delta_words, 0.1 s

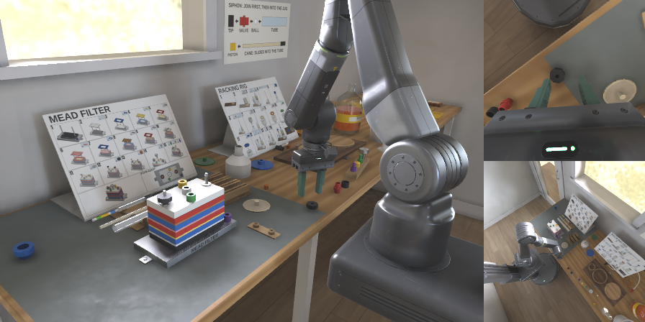R 207 460 973, -1 100 0, -92 -1 -38, 48. Base. Camera 522, 1 36 93, 100 -3 0

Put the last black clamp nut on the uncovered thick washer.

R right 12 down 16 away 9 ccw 1 B500500500
